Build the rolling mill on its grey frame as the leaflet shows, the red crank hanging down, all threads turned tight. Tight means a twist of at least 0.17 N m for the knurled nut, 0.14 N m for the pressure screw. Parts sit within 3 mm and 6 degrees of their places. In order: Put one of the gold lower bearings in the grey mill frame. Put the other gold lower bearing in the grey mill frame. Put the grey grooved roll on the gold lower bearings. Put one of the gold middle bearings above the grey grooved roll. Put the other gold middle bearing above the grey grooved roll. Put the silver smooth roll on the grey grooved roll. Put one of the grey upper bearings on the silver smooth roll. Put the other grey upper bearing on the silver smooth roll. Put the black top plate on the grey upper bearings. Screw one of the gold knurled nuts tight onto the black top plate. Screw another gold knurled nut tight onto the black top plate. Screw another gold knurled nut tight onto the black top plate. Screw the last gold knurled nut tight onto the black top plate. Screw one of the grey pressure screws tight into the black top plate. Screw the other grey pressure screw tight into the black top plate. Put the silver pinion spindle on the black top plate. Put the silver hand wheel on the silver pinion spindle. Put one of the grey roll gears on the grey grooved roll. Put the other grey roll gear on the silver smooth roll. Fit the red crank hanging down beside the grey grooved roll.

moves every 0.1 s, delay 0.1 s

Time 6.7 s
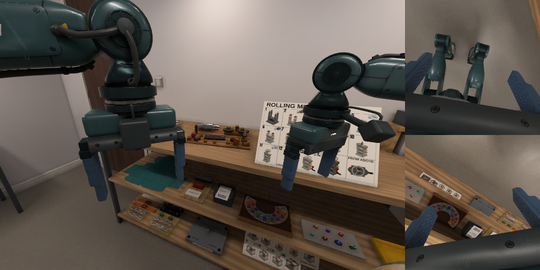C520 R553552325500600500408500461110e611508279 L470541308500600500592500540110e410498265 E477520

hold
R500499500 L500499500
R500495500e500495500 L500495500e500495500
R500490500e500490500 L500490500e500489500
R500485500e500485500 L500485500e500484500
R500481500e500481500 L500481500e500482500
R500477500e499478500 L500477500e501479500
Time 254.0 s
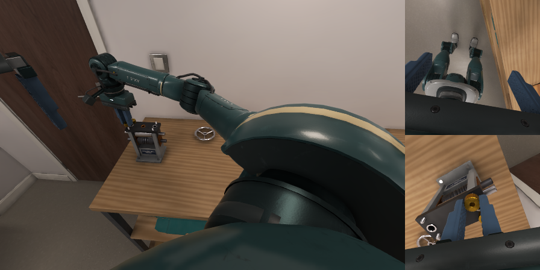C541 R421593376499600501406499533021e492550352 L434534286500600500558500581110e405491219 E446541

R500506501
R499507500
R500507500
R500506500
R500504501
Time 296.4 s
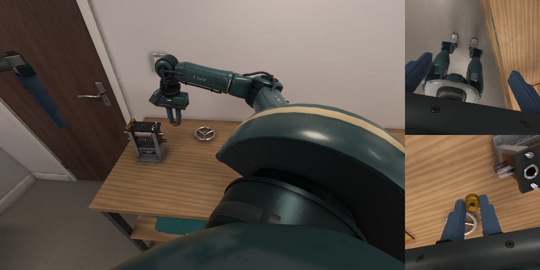C541 R462593381500600500402500520021e529551359 L434534286500600500558500581110e405491219 E446541

R462497511501491500500
R476501507501494501500
R487504504501497501500
hold
R499501501
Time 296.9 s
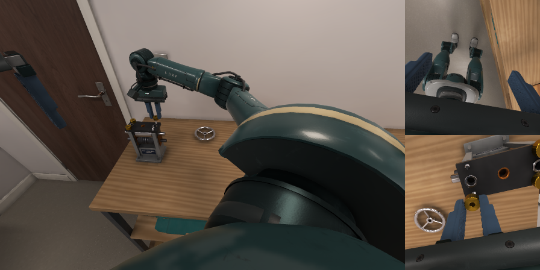C541 R447592385500600501400500508021e516551359 L434534286500600500558500581110e405491219 E446541

hold
hold
R500502499
R500503499
R499505499
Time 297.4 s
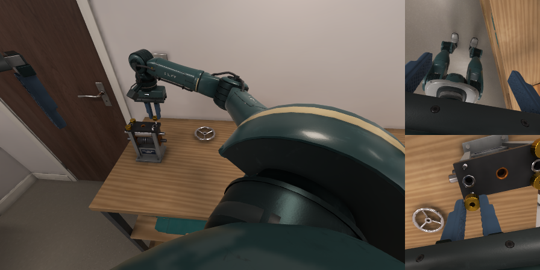C541 R447593385500600501400500508021e516552359 L434534286500600500558500581110e405491219 E446541

R499507500
R500508500
R500506500501499500500
R500504500
R500502500500500500500
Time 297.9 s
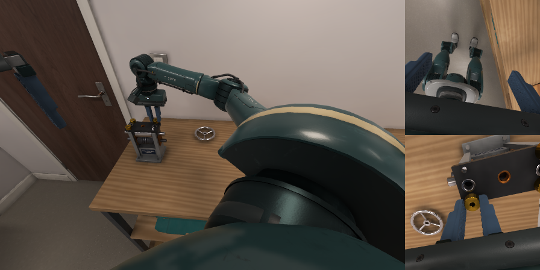C541 R447596385500600502400500507021e516553359 L434534286500600500558500581110e405491219 E446541

hold
hold
R500500500
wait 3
R500501500500522500500
R500502500500543500500
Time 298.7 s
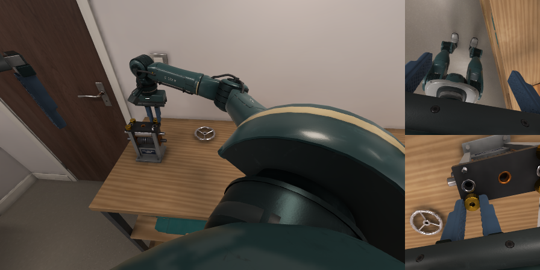C541 R447596385500600502402500520021e516553359 L434534286500600500558500581110e405491219 E446541

R500503500500551500500
R500503500500551501500
R499503501500551501500
R499503501500551501500
R499503501500552501500
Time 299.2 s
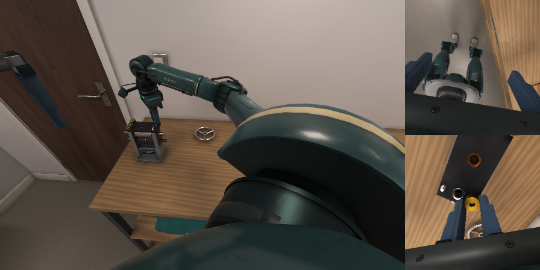C541 R447596385500600502460499592021e515555359 L434534286500600500558500581110e404491219 E446541

R499503501500552501500
R499503501500552501500
R499503501500551501500
R499503501500551501500
R499503502500551501500
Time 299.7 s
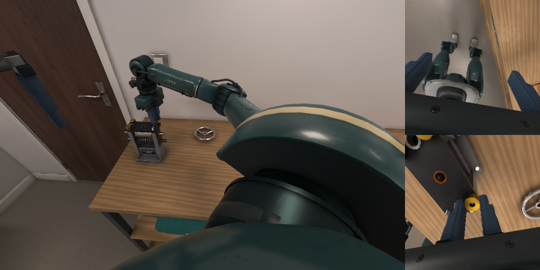C541 R447596385500600501553499585021e515556358 L434534286500600500558500581110e405491219 E446541

R499503502500552500500
R499503502500552500500
R499503502500552501500
R500503502500552501500e498508498
R500503502500551501500
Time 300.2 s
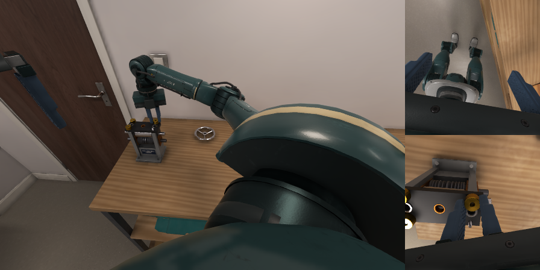C541 R447596385500600501600500504021e514559357 L434534286500600500558500581110e405491219 E446541

R500503502500552500500
R500503502500552500500e501500500
R500503502501552500500
R501503502500551500500
R501503502500551500500
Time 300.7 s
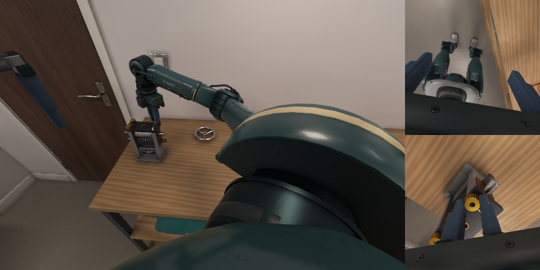C541 R447596385500600501560500420021e513560357 L434534286500600500558500581110e405491219 E446541

R501503502500552500500
R501503502500549500500
R501503501500530500500
R501503501500511500500
hold
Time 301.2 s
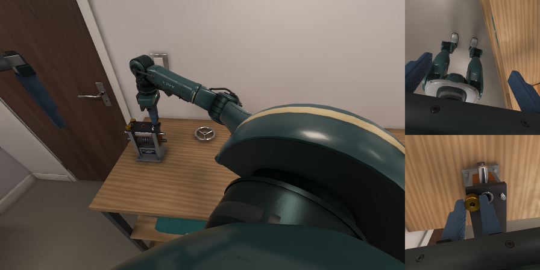C541 R446596385500600501499501400021e513562356 L434534286500600500558500581110e405491219 E446541

hold
R500500500500500500500
hold
hold
hold
R500500501500500500510
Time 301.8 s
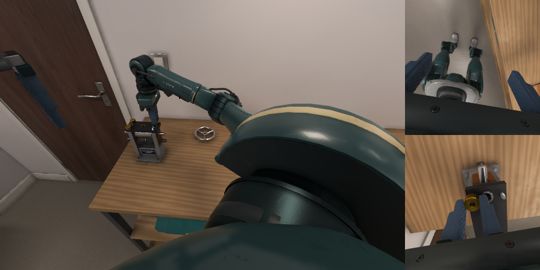C541 R446596385500600501498501400021e513562356 L434534286500600500558500581110e405491219 E446541

R500500501500500500507
hold
hold
R500500499500498500500
R500501500500479499500
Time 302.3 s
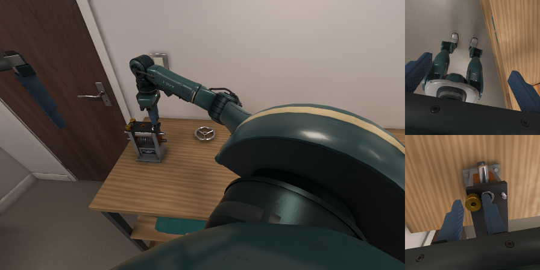C541 R446596385500600501498501400028e513562356 L434534286500600500558500581110e405491219 E446541

R501503500500456499500
R501502500500445499500
R501500501500443500500
R500499501500442500500
R500500500500442500500
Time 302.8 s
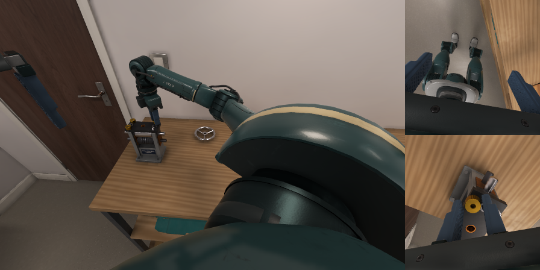C541 R447597385501600501574500433028e514559357 L434534286500600500558500581110e405491219 E446541

R500500500500442500500
R500499500501442500500
R500499500501442499500
R500499500500442499500
R500500500500442499500
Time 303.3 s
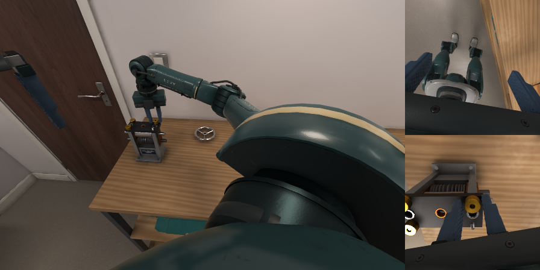C541 R447596385501600502594498535028e515556358 L434534286500600500558500581110e405491219 E446541

R500500500500442500500
R500500500500442500500
R500499501500442500500
R500500500500442500500
R500500500500442499500
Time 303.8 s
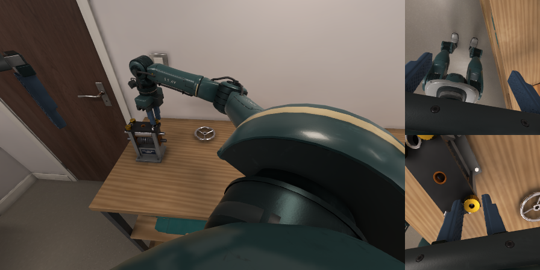C541 R447596385500600502511498599028e516554359 L434534286500600500558500581110e405491219 E446541

R500499500500443499500
R499499500500443500500
R500500500500442500500
R500500500500442500500
R500500500500442499500
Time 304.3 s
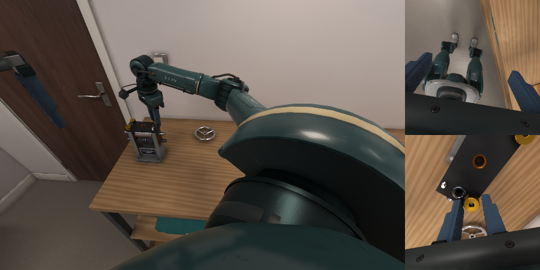C541 R447596385499600501417499556028e517552359 L434534286500600500558500581110e405491219 E446541

R500500500501442499500
R500499500500442500500
R500499500500442500500
R500499500500442500500
R500500500500443499500
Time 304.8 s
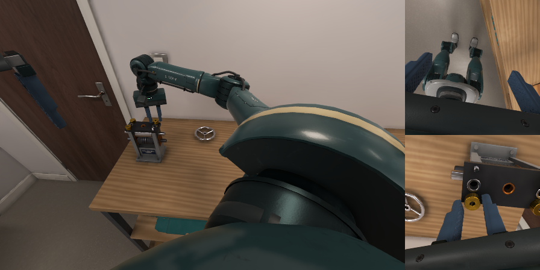C541 R447596385499600501412500453028e517550359 L434534286500600500558500581110e405491219 E446541

R500500500501462499500
R500500500500485500500
R500500500500497500500
hold
hold
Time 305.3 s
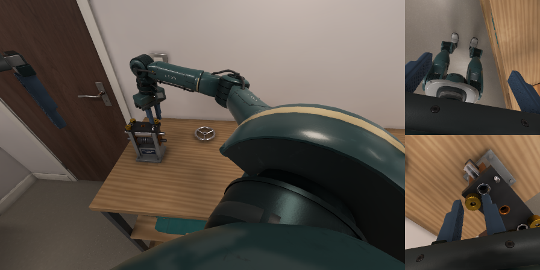C541 R447596385500600501442500419028e517550359 L434534286500600500558500581110e405491219 E446541

hold
R500500500500522500482
R500500500500545500500
R500500500500553500500
R500500501500554501500
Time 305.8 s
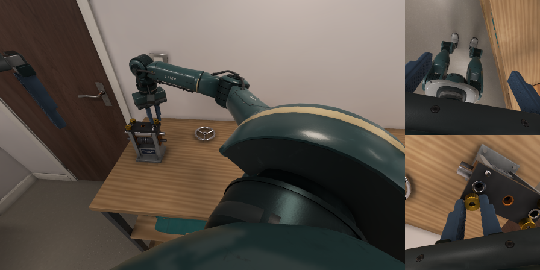C541 R447596385500600501409500459021e517551359 L434534286500600500558500581110e405491219 E446541

R500500500500554501500
R500500500500554500500
R500500500499554501500
R500500500500554501500
R500500500500554500500
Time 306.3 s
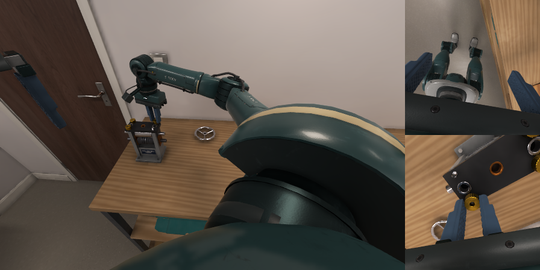C541 R447596385500600501417500556021e517552359 L434534286500600500558500581110e405491219 E446541

R499500501500553500500
R499500501500554501500
R499501501500554501500
R499501501500554501500
R499501501500554500500
